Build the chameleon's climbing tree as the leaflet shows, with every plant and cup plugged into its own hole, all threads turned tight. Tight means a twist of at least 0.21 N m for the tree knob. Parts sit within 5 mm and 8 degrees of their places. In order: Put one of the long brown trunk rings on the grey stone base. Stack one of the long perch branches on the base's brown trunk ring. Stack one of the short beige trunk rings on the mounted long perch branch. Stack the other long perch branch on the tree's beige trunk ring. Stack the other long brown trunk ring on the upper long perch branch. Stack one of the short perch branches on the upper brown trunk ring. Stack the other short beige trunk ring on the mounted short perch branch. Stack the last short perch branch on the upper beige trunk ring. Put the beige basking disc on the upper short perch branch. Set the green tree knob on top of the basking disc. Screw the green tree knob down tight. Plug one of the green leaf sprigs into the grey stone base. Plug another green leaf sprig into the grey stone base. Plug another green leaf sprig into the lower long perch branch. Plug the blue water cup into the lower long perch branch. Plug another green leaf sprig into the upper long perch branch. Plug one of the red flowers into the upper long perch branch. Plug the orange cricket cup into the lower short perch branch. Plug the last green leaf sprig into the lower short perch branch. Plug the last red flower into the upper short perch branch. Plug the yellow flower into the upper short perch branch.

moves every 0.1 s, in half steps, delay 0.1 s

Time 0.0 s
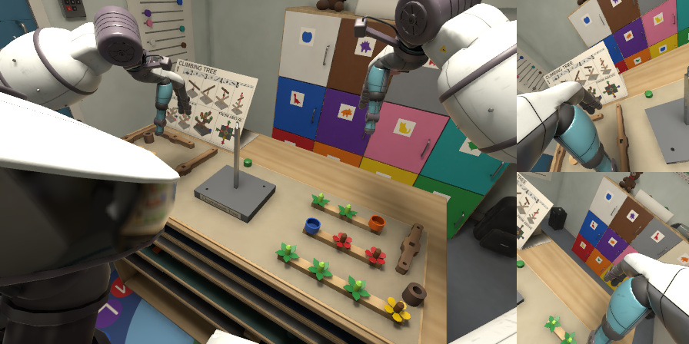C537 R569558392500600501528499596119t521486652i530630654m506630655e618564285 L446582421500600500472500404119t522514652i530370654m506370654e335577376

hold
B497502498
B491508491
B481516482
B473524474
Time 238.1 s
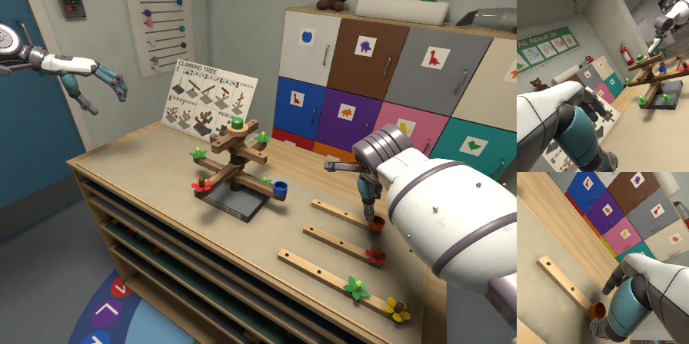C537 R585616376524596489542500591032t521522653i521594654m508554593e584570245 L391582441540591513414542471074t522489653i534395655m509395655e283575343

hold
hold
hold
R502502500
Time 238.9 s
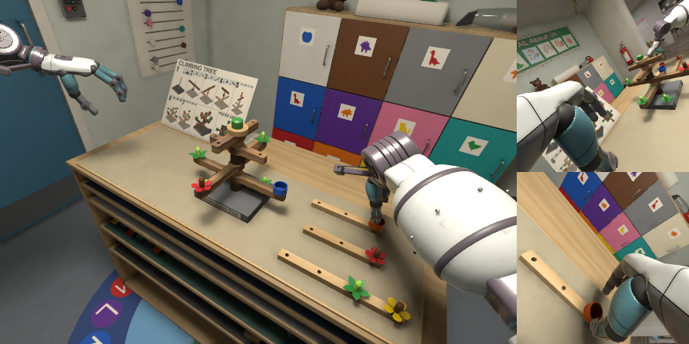C537 R590621376523597489544500590032t521522653i521594654m508554593e584573245 L391582441540591513414542471074t522489653i534395655m509395655e283575343

R508532497t500506500i500496500
R506528497
R502516498i500496500
R500506500t500503500i500496500
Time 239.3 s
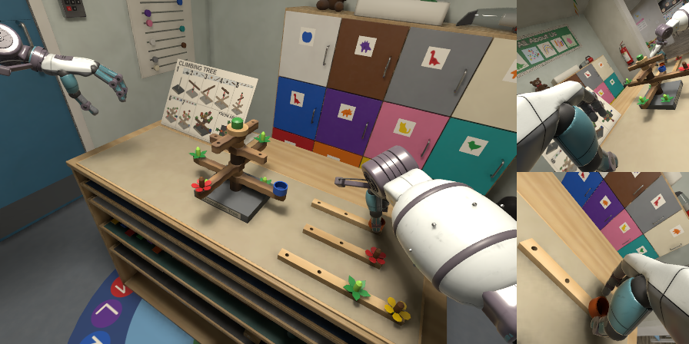C537 R592628376523597489544500590026t521526653i522592654m508554593e585576244 L391582441540591513414542471074t522489653i534395655m509395655e283575343

Rt500503500i500496500
Ri500496500
Rt500503500i500496500
Rt500503500i501496500
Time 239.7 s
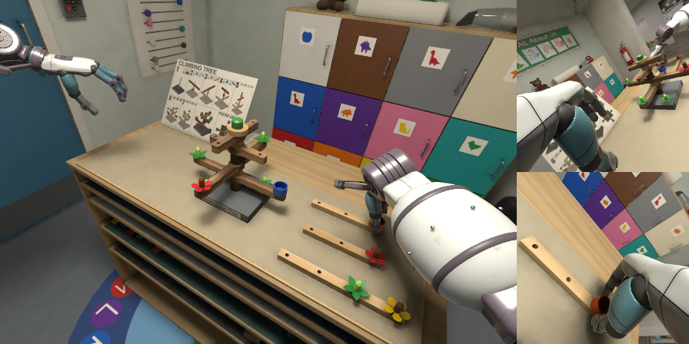C537 R592629376523597489544500590021t521529653i522588655m508554593e585576244 L391582441540591513414542471074t522489653i534395655m509395655e283575343

Rt500501500i500498500
Rt500504499i500495499m500500497
Rt501508498i501492498m500499496
hold
Rt500509499i501491499m500500496
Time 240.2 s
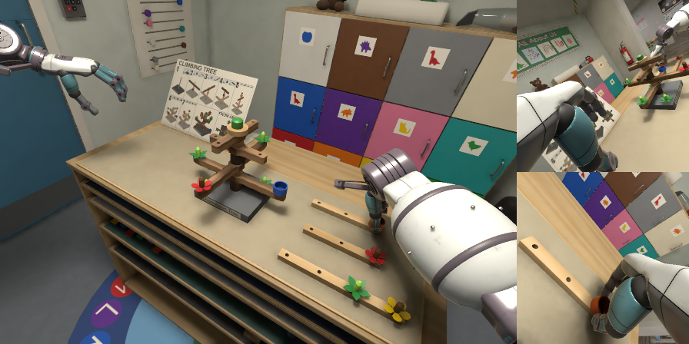C537 R593629376523597489544500590019t522530653i523586654m508554590e585576244 L391582441540591513414542471074t522489653i534395655m509395655e283575343

Ri501492499m500500496
Rm500500496
Rt501509498m500500496
R500496500
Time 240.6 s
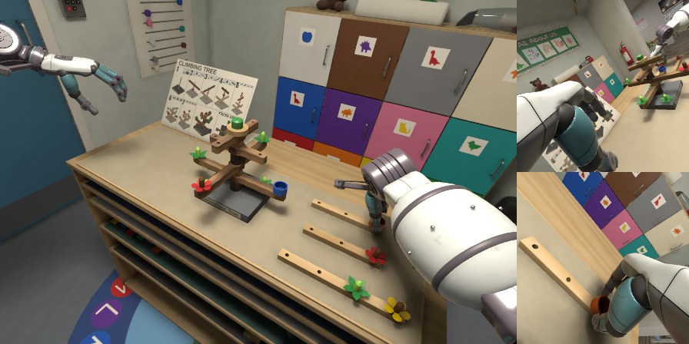C537 R592629376523597489544500590019t521531653i523586655m508553585e585576244 L391582441540591513414542471074t522489653i534395655m509395655e283575343

R500478500m500500496
R498454502
R487432509m500501497e497470508
R468424517500498500500e492460521
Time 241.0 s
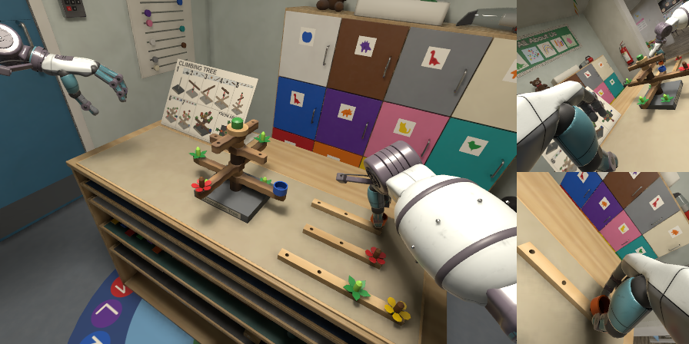C537 R592623376523597489544500590018t521531653i523586655m509554581e585574244 L391582441540591513414542471074t522489653i534395655m509395655e283575343

R442430530500496500500 Le500500500
R423440542500494500500m500501498
R413458545498492500500e479474560
R412448551500492500500
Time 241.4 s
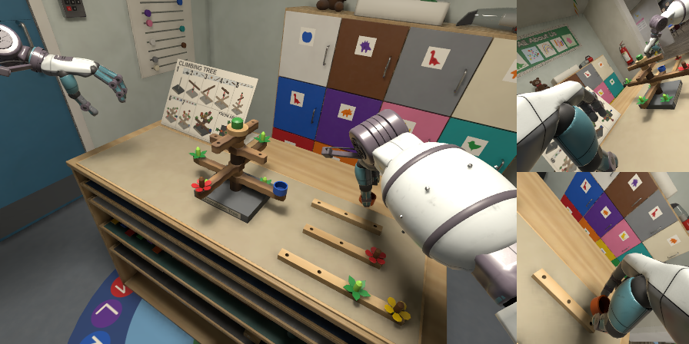C537 R579609382524597490541500591019t521531653i523586655m508555579e582569250 L391582441540591513414542471074t522489653i534395655m509395655e283575343

R412450547500492500500
R413452545500492500500
R412450547500492500500
R412450549500492500500
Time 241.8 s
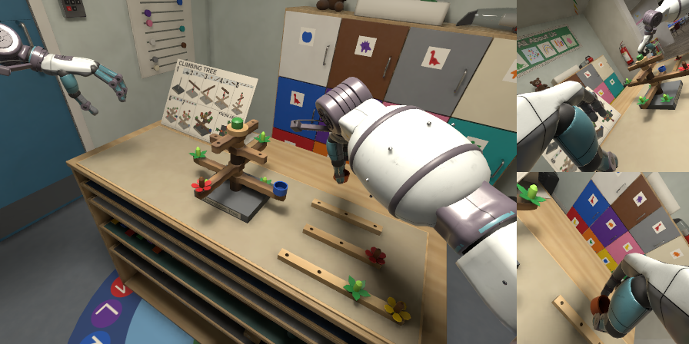C537 R561599392524597491535500594019t521531653i523586655m508555578e577562263 L391582441540591513414542471074t522489653i534395655m509395655e283575343

R412450549500492500500
R412450547500492500500
R412450547500492500500
R412450547500492500500
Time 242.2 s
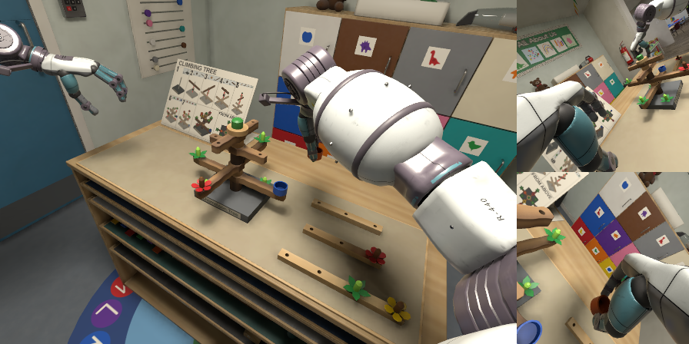C537 R543588402525597492530500595019t521531653i523586655m508555578e569556276 L391582441540591513414542471074t522489653i534395655m509395655e283575343

R412452547500492500500e450462557
R412450547502492500500e445462558
R412448547502492500500
R412450547500492500500
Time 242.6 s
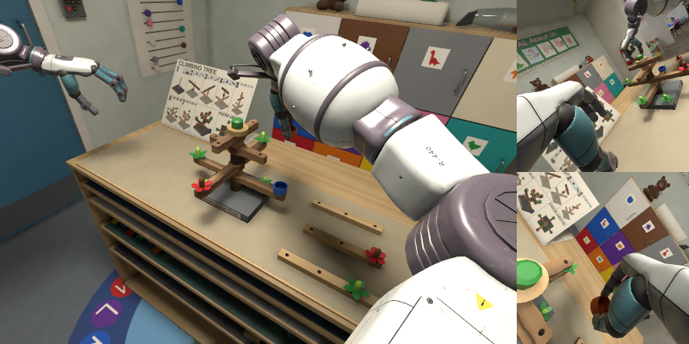C537 R524578412525597494524500597019t521531653i523586655m508555578e559549288 L391582441540591513414542471074t522489653i534395655m509395655e283575343

R412450547500492500500
R411452545500492500500
R405460538502492500500
R398472527502492500500
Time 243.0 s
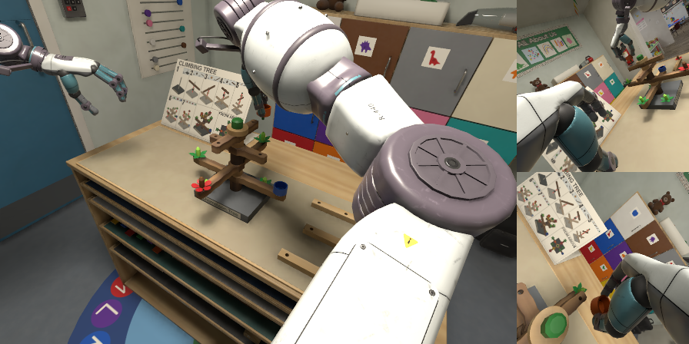C537 R506568422525597495519500598019t521531653i523586655m508555578e545543300 L391582441540591513414542471074t522489653i534395655m509395655e283575343

R395494507502492500500t502508499
R397512489502492500500
R404526477500492500500
R418532475500494500500
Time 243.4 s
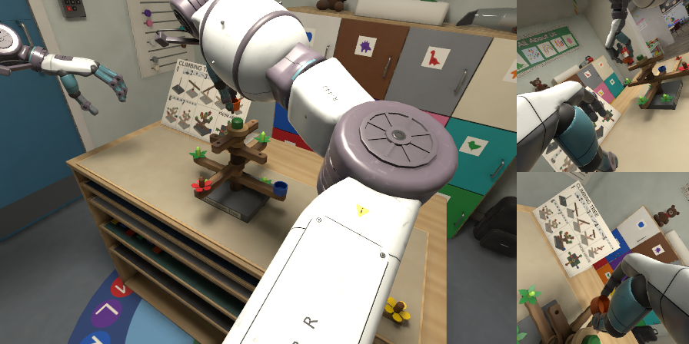C537 R484567422526597497513499599020t522531653i523586655m508555578e535540307 L391582441540591513414542471074t522489653i534395655m509395655e283575343

R446536482
R475536491
R494524497
hold
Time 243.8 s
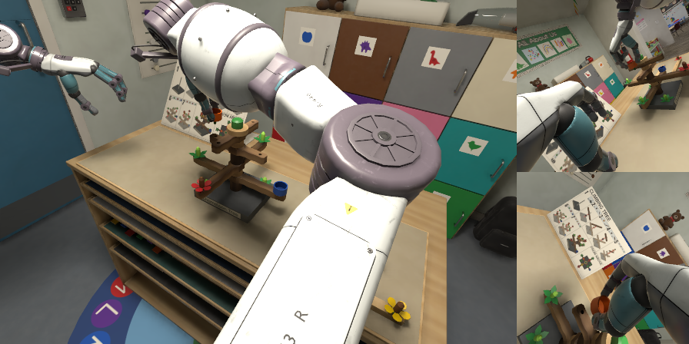C537 R474574419526597498511499599019t522531653i523586655m508555578e533542309 L391582441540591513414542471074t522489653i534395655m509395655e283575343

hold
hold
R500518500
R502536500
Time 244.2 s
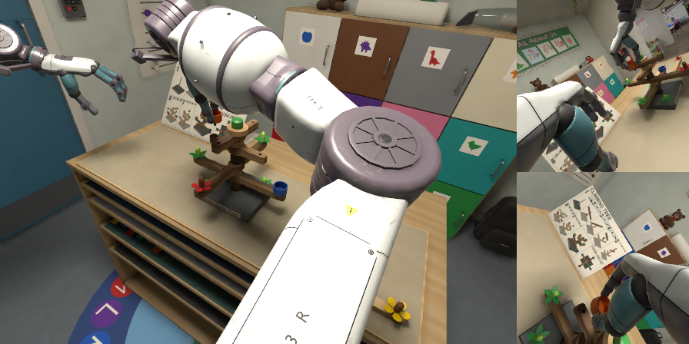C537 R474575419526597498511499599019t522531653i523586655m508555578e534543309 L391582441540591513414542471074t522489653i534395655m509395655e283575343

R502544500
R500536500
R500528500
R500518500
